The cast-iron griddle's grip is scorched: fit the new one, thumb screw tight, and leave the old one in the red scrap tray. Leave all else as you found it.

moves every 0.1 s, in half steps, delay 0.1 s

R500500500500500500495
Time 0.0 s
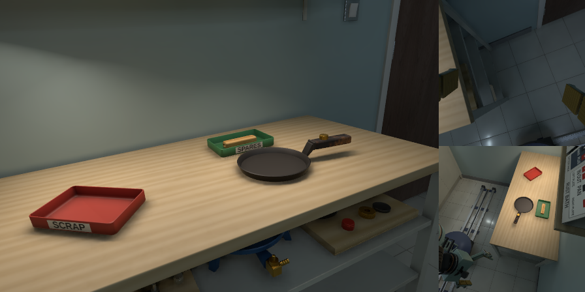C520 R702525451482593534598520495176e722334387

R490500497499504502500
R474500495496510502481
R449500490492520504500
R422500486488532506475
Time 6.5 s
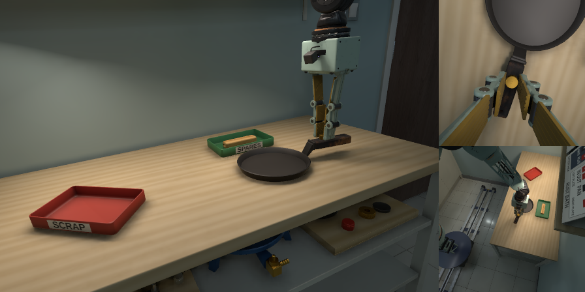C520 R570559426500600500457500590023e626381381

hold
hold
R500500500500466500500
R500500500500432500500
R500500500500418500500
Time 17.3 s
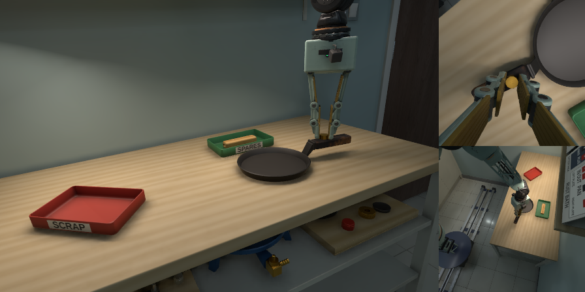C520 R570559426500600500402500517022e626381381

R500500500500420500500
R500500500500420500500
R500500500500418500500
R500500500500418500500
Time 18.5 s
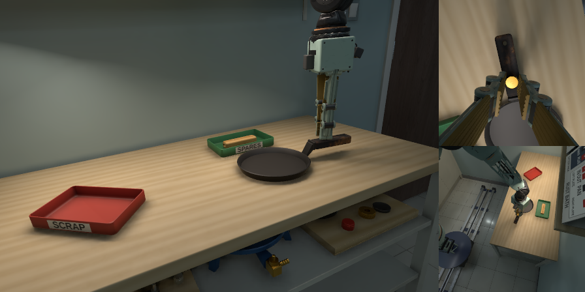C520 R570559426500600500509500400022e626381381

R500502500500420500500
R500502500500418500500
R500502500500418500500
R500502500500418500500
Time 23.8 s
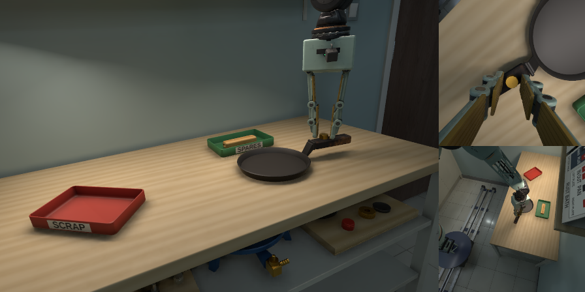C520 R570559426500600500417500556033e626381381

R500500500500580500500
R500500500500582500500
R500500500500582500500
R500500500500582500500
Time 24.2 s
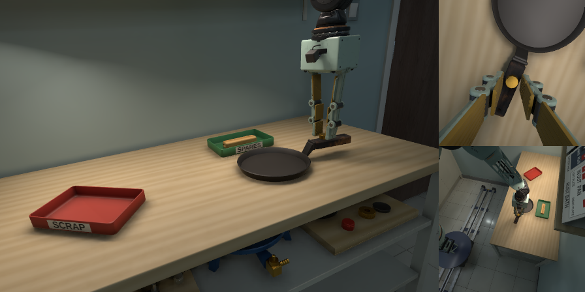C520 R570559426500600500465500594033e626381381

R500500500500580500500
R500500500500582500500
R500500500500582500500
R500500500500564500500
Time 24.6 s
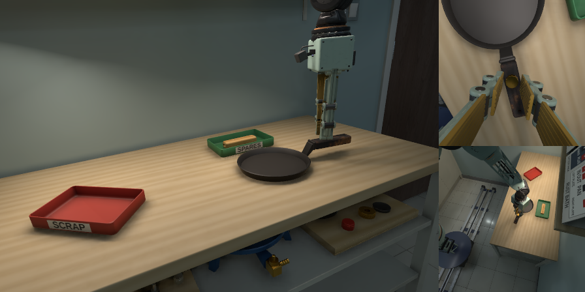C520 R570559426500600500525500597033e626381381

R500500500500530500500
hold
hold
R500500500500498500480
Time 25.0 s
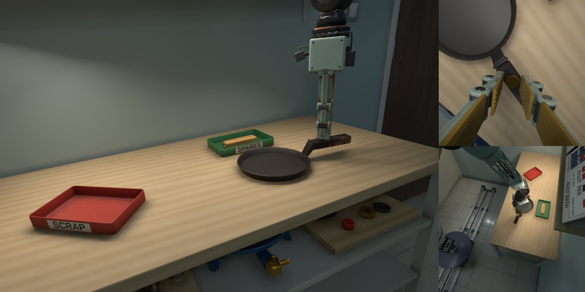C520 R570559426500600499545500589033e626381381

hold
hold
hold
R500500500500496500500
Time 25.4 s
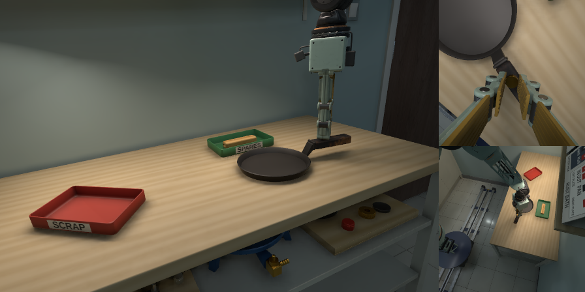C520 R570559426500600499545500589023e626381381

R500500500500466500500
R500500500500434500500
R500500500500420500500
R500500500500418500500
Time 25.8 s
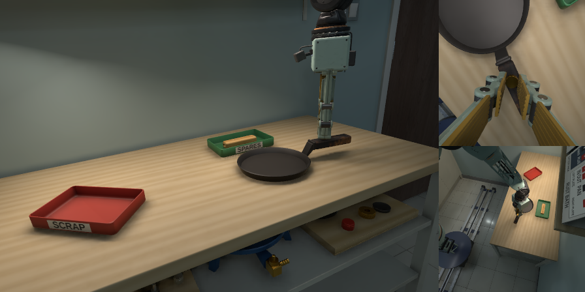C520 R570559426500600500514500599022e626381381

R500500500500418500500
R500500500500420500500
R500500500500420500500
R500500500500418500500
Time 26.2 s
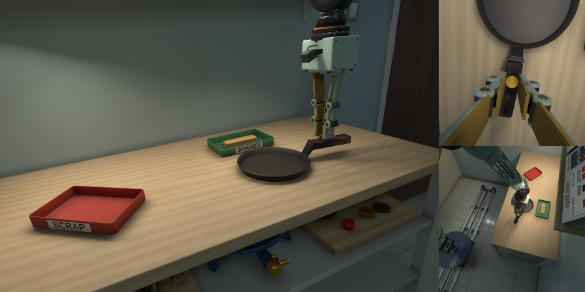C520 R570559426500600500455500589022e626381381

R500500500500418500500
R500500500500420500500
R500500500500418500500
R500502500500418500500
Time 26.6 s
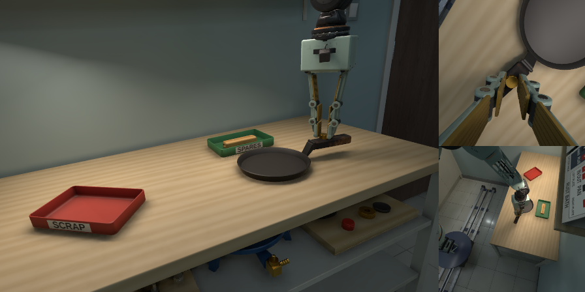C520 R570559426500600500412500547022e626381380

R500502500500418500500
R500502500500418500500
R500502500500420500500
R500502500500420500500
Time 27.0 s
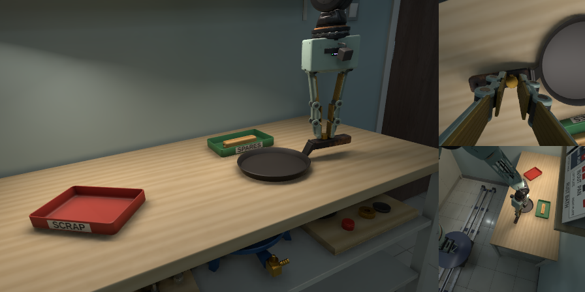C520 R570559426500600500401500487022e626381380

R500502500500418500500
R500502500500418500500
R500502500500418500500
R500502500500418500500
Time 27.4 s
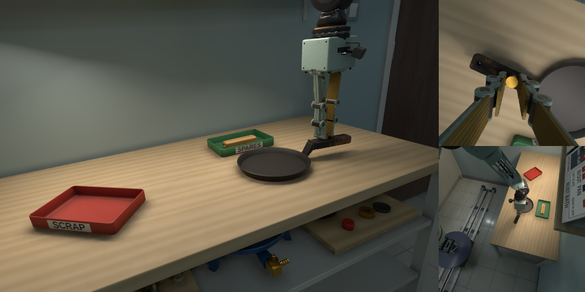C520 R570559426500600500426500432022e626380380

R500502500500418500500
R500502500500418500500
R500502500500420500500
R500502500500420500500
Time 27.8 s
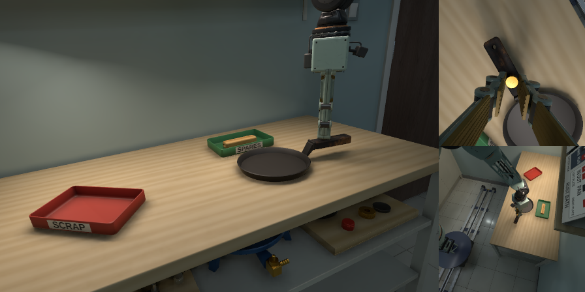C520 R570559426500600500479500402022e626380380

R500502500500418500500
R500502500500418500500
R500502500500418500500
R500502500500418500500
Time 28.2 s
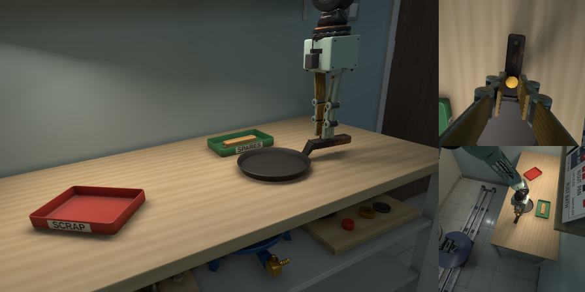C520 R570559426500600500539500408022e626380380

R500502500500418500500
R500502500501418498500
R500502500500420500500
R500502500500420500500
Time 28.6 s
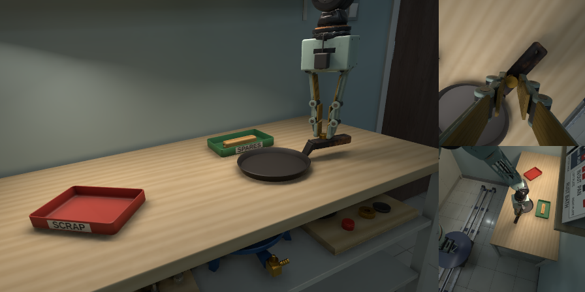C520 R570559426500600500585500447022e626380381

R500502500500418500500
R500502500501418498500
R500502500500418500500
R500502500500418500500
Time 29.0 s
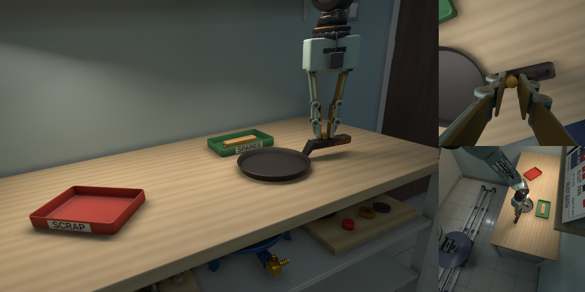C520 R570559426500600500600500506022e626380381

R500502500500418500500
R500502500500424500500
R500502500500454500500
R500502500501484498500
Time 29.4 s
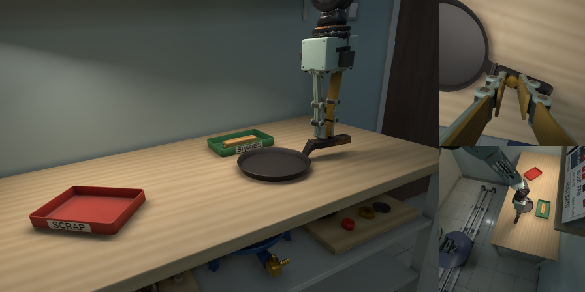C520 R570559426500600500581500558022e626380381

R500502500500498500500
hold
hold
R500502500500500500510
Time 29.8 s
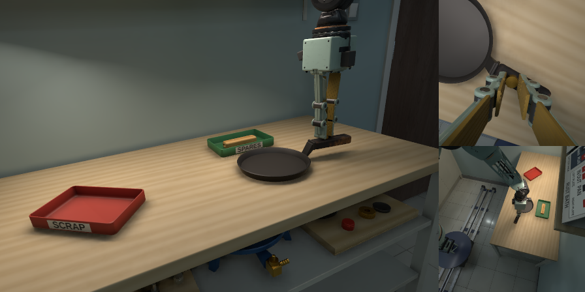C520 R570559426500600500579500561022e626380381

hold
hold
hold
R500500500500506500500
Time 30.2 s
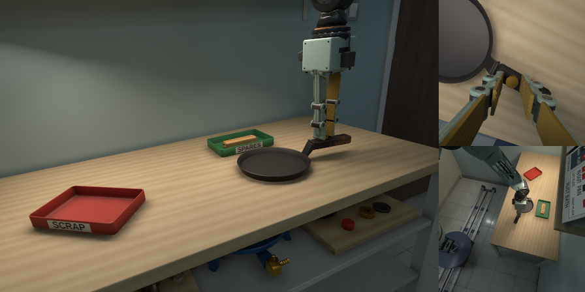C520 R570559426500600500579500561033e626381381

R500500500500534500500
R500500500500566500500
R500500500500580500500
R500500500500582500500
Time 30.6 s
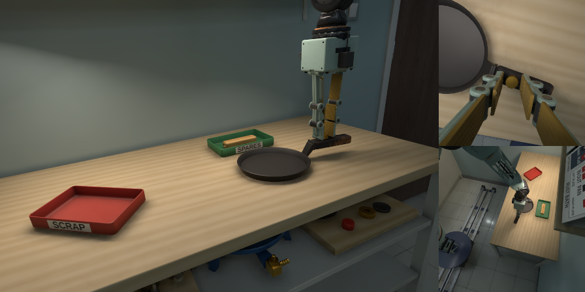C520 R570559426500600500595500532033e626381381

R500500500500582500500
R500500500500582500500
R500500500500582500500
R500500500500582500500
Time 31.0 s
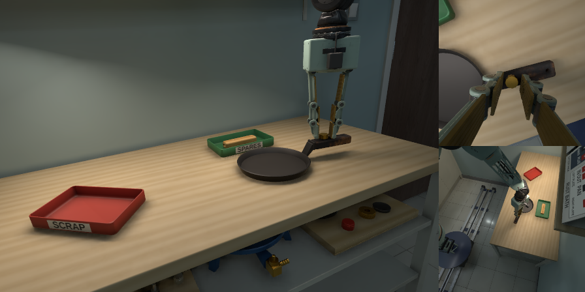C520 R570559426500600500596500471033e626380381

R500500500500580500500
R499500502500580500500
R499500502500582500500
R500500500500582500500
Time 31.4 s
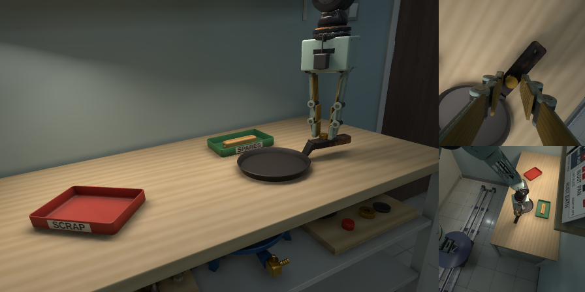C520 R570559426499600500562500422033e626380381

R501500498500582500500
R500500500500582500500
R500500500498580499500
R500500500498580499500
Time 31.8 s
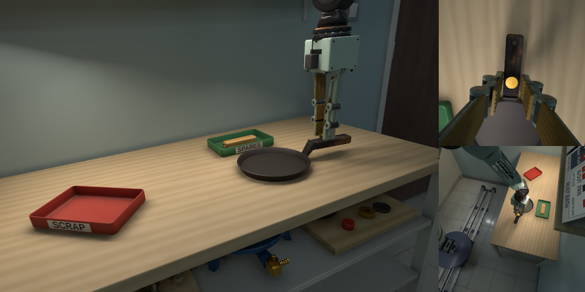C520 R570559426500600500506500400033e626381381

R500500500500582500500
R500500500500582500500
R500500500500582500500
R500500500500582500500
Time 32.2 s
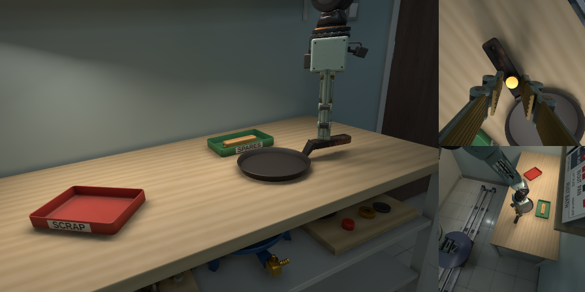C520 R570559426500600500447500415033e626381381

R500500500500582500500
R500500500500580500500
R500500500500580500500
R500500500500582500500
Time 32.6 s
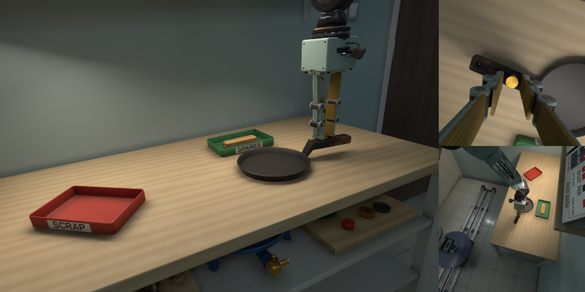C520 R570559426500600500408500461033e626381381

R500500500500582500500
R500500500500582500500
R500498500500582500500
R500500500500582500500
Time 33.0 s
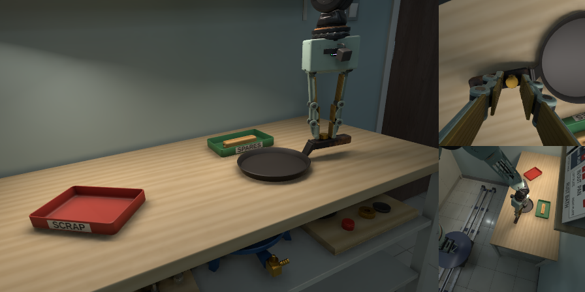C520 R570559426500600500402500521033e626381381

R500502500500582500500
R500500500500580500500
R500500500500580500500
R500500500500582500500
